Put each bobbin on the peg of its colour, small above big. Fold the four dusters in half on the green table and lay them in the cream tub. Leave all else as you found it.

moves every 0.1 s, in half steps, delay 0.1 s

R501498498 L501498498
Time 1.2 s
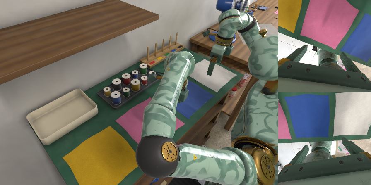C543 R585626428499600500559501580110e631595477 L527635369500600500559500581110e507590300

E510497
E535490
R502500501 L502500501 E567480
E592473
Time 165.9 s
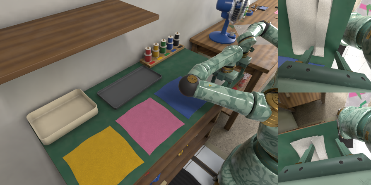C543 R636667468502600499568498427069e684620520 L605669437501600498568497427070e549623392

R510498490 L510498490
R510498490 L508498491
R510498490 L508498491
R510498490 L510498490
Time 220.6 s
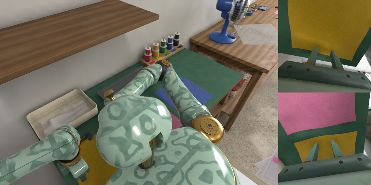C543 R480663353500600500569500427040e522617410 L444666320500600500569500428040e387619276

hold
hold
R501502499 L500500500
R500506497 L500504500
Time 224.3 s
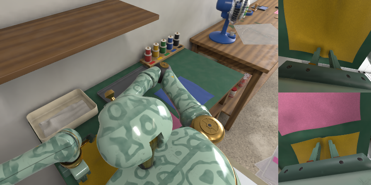C543 R479668352500600500569500428024e521620410 L444669320500600499569499427028e387621277

R501504499500500500497
L500504500500500500497
R501504499500500500497
L501504499501500501497
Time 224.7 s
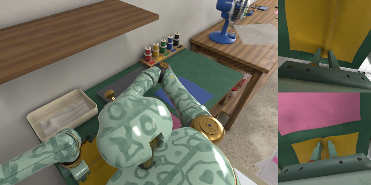C543 R479668352500600500569500428020e521620410 L444669320500600500569499427024e387622276

R500504500499500499497
L500504500500500500497
R500504500500500500497 L500504500
L500504500500500500497
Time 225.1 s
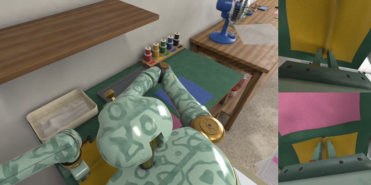C543 R479668352500600500569500428016e521620410 L444669320500600500569500428019e387621276

R501504499500500500497
L500504500500500500497
R503504500500500500497
L500504500500502500497
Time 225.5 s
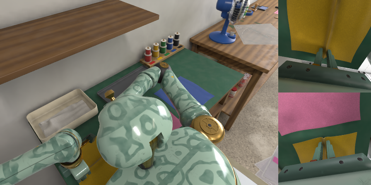C543 R479668352500600500569500427011e521620410 L444669320500600500569500428015e387621276

R500506500500500500497
L500504500500500500497
R500504500500500500497
L500504500500500500497
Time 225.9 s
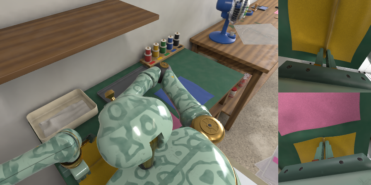C543 R479668352500600500569500427003e521620410 L444669320500600500569500427011e387621276

hold
L500504500500500500497
hold
hold
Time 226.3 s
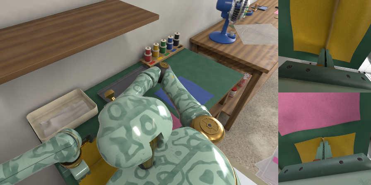C543 R479668352500600500569500427003e521620410 L444669320500600500569500428003e387621276

hold
hold
L501506499500500500507
R500506500
L500504500
R500504500
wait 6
R500500500499500499497 L501500499500500500505
R500496500 L501496499
R500484500 L501484499
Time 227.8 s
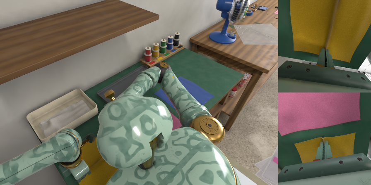C543 R479668352500600500569500427002e521620410 L444669320500600500569500428003e387621277

R501472499500500500505 L501472499
R501464499 L501464499499500499500
R501460499499500499500 L501462499
R501458499 L501460499499500499500
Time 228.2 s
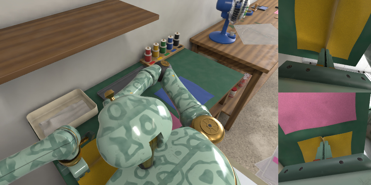C543 R479663352500600499569499427002e521617410 L444665320500600499569499427003e387617276

R501458499499500499500 L501460499499500499500
R501460499499500499500 L501460499
R500458500497500497500 L501460499499500499500
R500458500 L501458499
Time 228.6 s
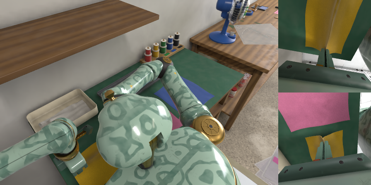C543 R479655352501600498569498428002e522612409 L444656320502600499569498427003e388610275

R500458500 L501458499499500499500
R501460499499500499500 L501460499499500499500
R501460499 L501460499499500499500
R501462499500500497500 L501464499499500499500
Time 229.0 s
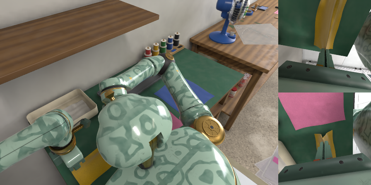C543 R479646352503600497569496428002e522606408 L444648320503600498569497427003e390604274

R501468499e500482494 L501468499499500499500e510468490
R500478500 L501478499e512462484
R500486500 L501486499e511466483
L500492500e507480490
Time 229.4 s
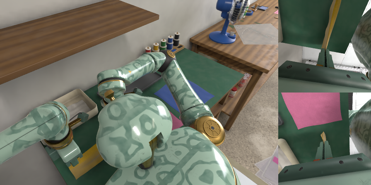C543 R479640352504600496569495428002e522602406 L444641320504600497569495427003e392597271

R501496499
hold
hold
L501500499
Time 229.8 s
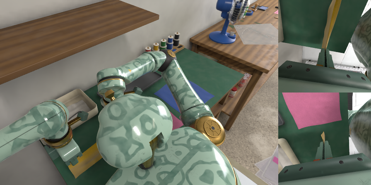C543 R480639352504600496569495428002e523602406 L444640320504600497569495427003e393595270

hold
hold
L501500499
hold
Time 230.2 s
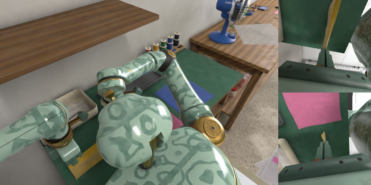C543 R480639352504600496569495428002e523602406 L444640320504600497569495427003e393595270

hold
L501500499
hold
hold
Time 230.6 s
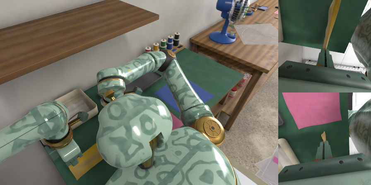C543 R480639352504600496569495428002e523602406 L444641320504600497569495427003e393595270

hold
hold
hold
R499502501 L499502501
R496504504499500499500 L496504504499500499500
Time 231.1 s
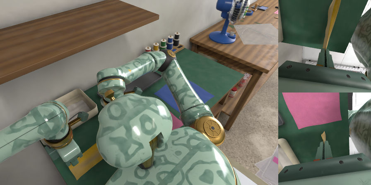C543 R479639352504600496569495428002e523602406 L444641320504600497569495427003e393595270

R490510510 L492508509
R486514515499500499500 L489514512499500499500
R484518518499500499500 L485518516499500499500
R482520519 L482520519499500499500
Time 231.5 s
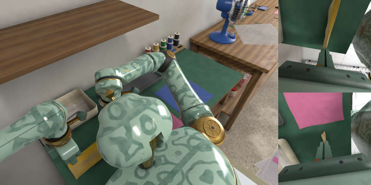C543 R477641354505600495569493428002e523603407 L442643322505600496569494428003e392597271

R481522520497500500500 L481522520497500500500
R481522520497502500500 L482522519497500500500
R481522520499502499500 L482522519499500499500
R481522520 L482522519
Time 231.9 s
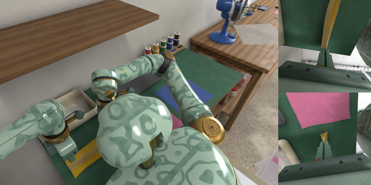C543 R473646359506600493568491428002e523606408 L438648326505600493568492428003e391601273

R481524518 L482524519
R482526519 L482524519
R484526518 L482526519
R484526518 L484526518
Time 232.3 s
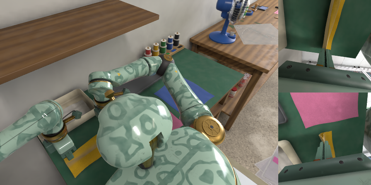C543 R469651363506600493568491427002e522609408 L434653330506600493569491428003e390606275

R484526518 L484524518
R484526518 L484524518
R482526519 L484524518
R482526519 L484526518
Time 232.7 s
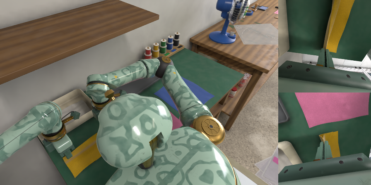C543 R465657367506600493568491427002e522612409 L431659334506600493569491428003e389610277

R484528518 L484526520
R482526516 L485524519
R485524516 L485522516
R488520513 L488520513
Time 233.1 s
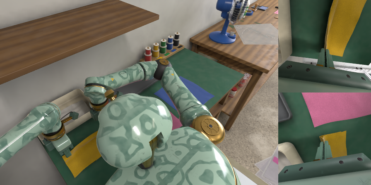C543 R461663371506600493568491427002e520614409 L427664338506600493569491428003e389615279

R493514507 L492514509
R496508504 L496508504
R499504501 L499502501
hold
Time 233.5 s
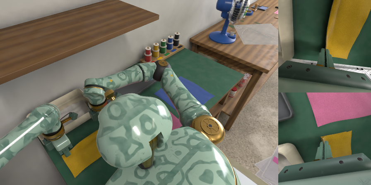C543 R460666373506600493568491427002e520616409 L425667340506600493569491428003e388617280

hold
R500500500
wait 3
L499498501
hold
hold
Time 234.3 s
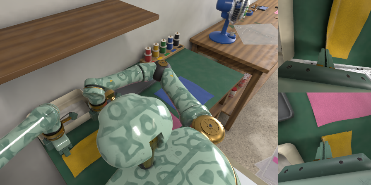C543 R460666373506600493568491427002e520616409 L425667340506600493569491428003e389617280

L501500499
hold
R501500499500498500540 L501500499500500500540
R501500499500498500540 L500498500500500500540
R500500500500500500530 L500498500500500500537
hold
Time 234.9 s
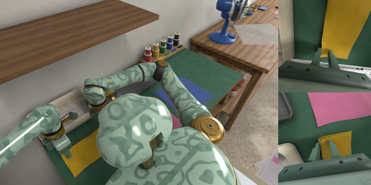C543 R460666373506600493569491428042e520616409 L425667340506600493569491428038e389618280

R501498499
hold
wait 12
R500500500501500501495 L501500499501500501495
R500502500503500503500 L500502500504500501500
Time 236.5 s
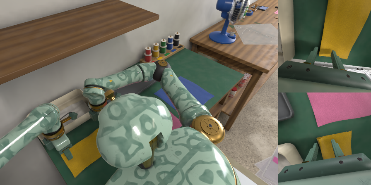C543 R460666373506600493568491428044e520616409 L425667340506600493569491428044e389617280

R499504501504500504500 L500504500506500503500
R499504501506500505500 L499504501506500505500
R499504501506500505500 L499504501504500504500
R500502500504500504500 L500504500504500504500
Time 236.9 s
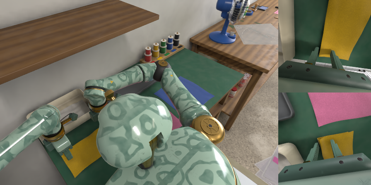C543 R459667373504600496569495427039e520617409 L425668340504600496569495428039e388618279

L500502500
hold
hold
L501498499
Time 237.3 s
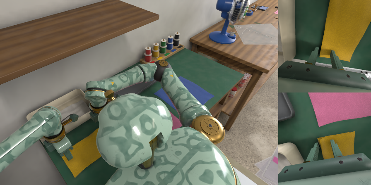C543 R459667373502600498569497427039e520617409 L425669341502600498569498428039e388619279

hold
R500500500 L501500499
R500504500 L501502499
R501504499 L501504499
R501504499 L500504500
R501504499 L500504500
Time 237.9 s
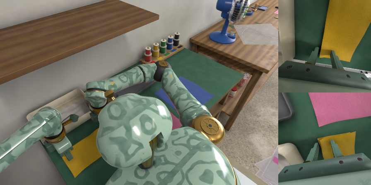C543 R459668373502600498569497427038e520617409 L425669341502600498569498428039e388619279

L501504499
hold
R501504499 L500504500
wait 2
R504504496500500500495 L504504496500500500495
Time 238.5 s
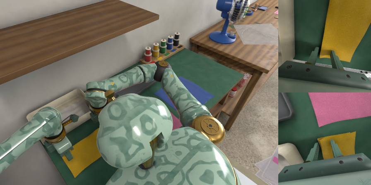C543 R459668373502600498569497427038e520617409 L425670341502600498569497428040e388619279

R507504493 L507504493
R507504493 L505504494501500501495
R504504496500500500495
hold
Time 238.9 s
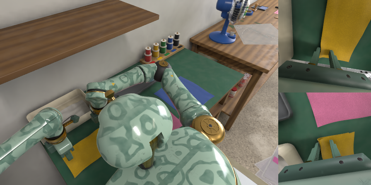C543 R460668372502600498569497427028e520617409 L426670340502600498569498427029e388619279

hold
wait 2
R504504496500500500495 L504504496500500500495
R507504493 L507504493
R505504494500500500495 L505504494500500500495
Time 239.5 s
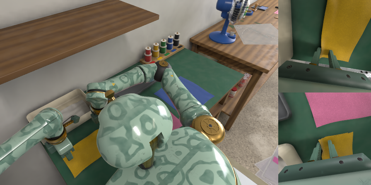C543 R460668372502600498568497427023e520617409 L426670339502600498569498427024e388619278

L504504496501500499495
hold
L501506499500500500500
hold
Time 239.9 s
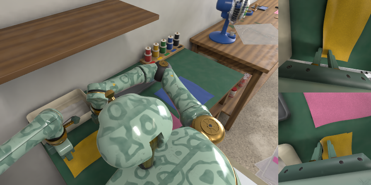C543 R461668371502600498568497427018e521617409 L426670339502600499569498427020e388619278

hold
R505504494500498500495 L505504494500500500495
R510502490 L508504488
R508502491500500500496 L508504488500500500495
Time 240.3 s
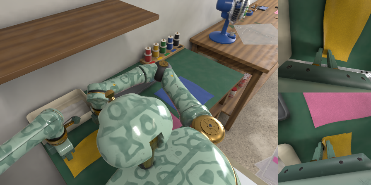C543 R461668371502600498569497428013e521617409 L427670339501600498568498427016e388619278

hold
R504502498500500500497 L503504497499500499496
L503504497
R503504500500500500497 L503504497499500499497
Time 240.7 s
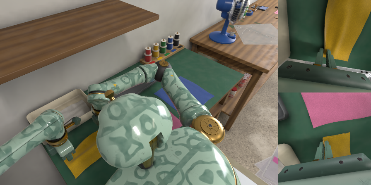C543 R462668370502600498569498428005e521617410 L427669338501600498568498427012e388619278

hold
hold
hold
L503504497500500497497
R503504500500502500505
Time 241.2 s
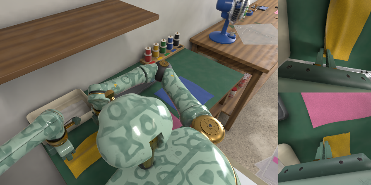C543 R462668370501600498569498428003e521617410 L427669338501600498568498427009e388619278

hold
hold
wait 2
R503498500 L504502496500498500500
R503492497503500500500 L504496496501498501500
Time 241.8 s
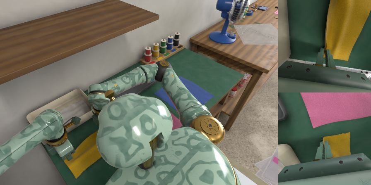C543 R462668370501600498569498427003e521617410 L427669338502600499568498427008e388619277

R503480497506500503500 L505484494503500506497
R504468496507500507500 L507472493506500508500
R504460496509500508500 L507462493509500508500
R504456496510500510500 L504458496510500510500
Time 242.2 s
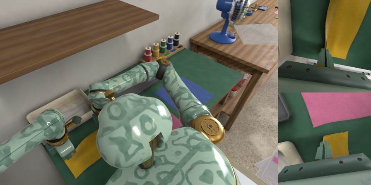C543 R463663369498600502569503427003e522615409 L428665337497600502569503427003e388616277

R501454496510500510500 L503454497510500510500
R501452499510500510500 L503452497509500511497
R499452499512500511500 L500452497510498512500
R496450499515500514500 L499452499513500512500
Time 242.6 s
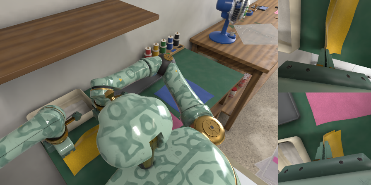C543 R463654369491599509568513428003e523608408 L428655337490599509568514428003e389609275

R494450500516500515500 L497452500515500514505
R493452502517498514500 L493452502516500515500
R493452504516500515500 L493452502516500515500
R490452505515500514500 L493454502515500514500
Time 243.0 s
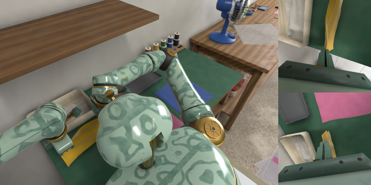C543 R461644369481596521567528431003e524600406 L427646337480596520566528430003e390602272

R492456503513500512500 L494456503513500512500
R493462502512500511500 L494462503512500511500e507482493
R496472502509500508500 L496472502509500508500e504490496
R497482500506500505500 L497484500506500505500e501498499
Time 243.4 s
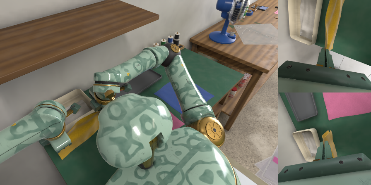C543 R460635370473592529563540433003e525594404 L426637338473592529563539434003e392597270

L500492500
hold
hold
hold
